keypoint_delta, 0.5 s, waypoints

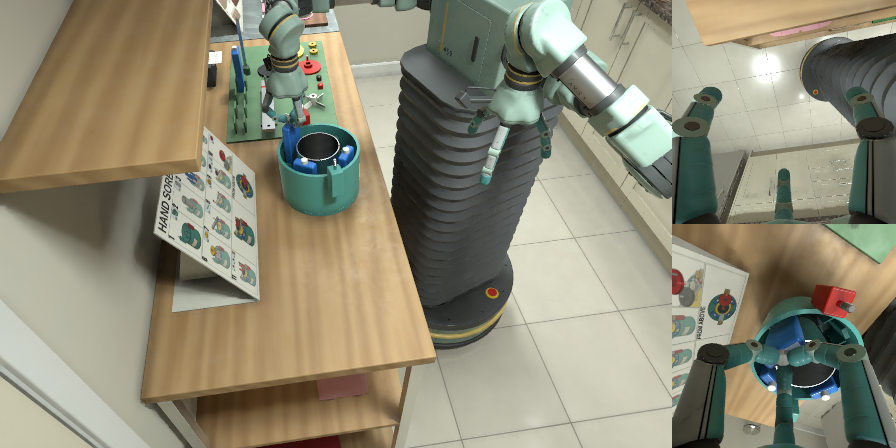R -130 711 963, -2 100 0, 100 2 5, 11, tips 0 -14 131, 11 6 129, -11 7 129. L 293 592 696, 0 100 0, -47 0 88, 142, tips 0 82 147, 71 -41 147, -71 -41 147. Base. Camera 1780, -2 75 66, 100 3 0

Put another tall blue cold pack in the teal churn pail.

R500545500511501501489500500t500516487i480489481m520489480 L500500500500500500500500500t500500500i500500500m500500500 B500500500
